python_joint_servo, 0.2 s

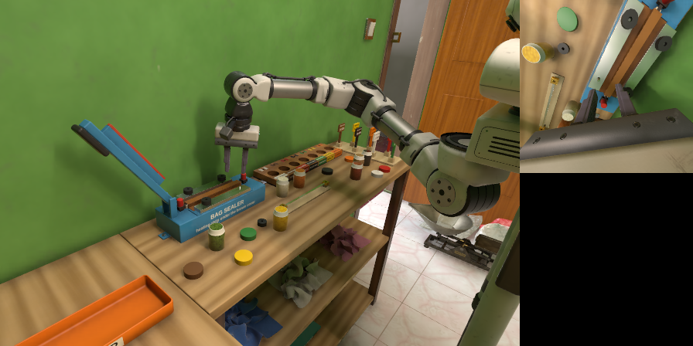R joints 28 109 -84 93 105 -94 117, 741 189 133, 8 -2 -100, 76 65 5, 34. Torso joints 512. Base. Camera 149 743 495, 61 -67 -42, -73 -68 4
arm.servo_j([0.481, 1.906, -1.463, 1.632, 1.828, -1.637, 2.041])
arm.gripper.move(0.034)
torso.move(0.512)
base.move(0.000, 0.000, 0.000)

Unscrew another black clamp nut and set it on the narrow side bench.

arm.servo_j([0.436, 1.906, -1.520, 1.498, 1.788, -1.603, 2.397])
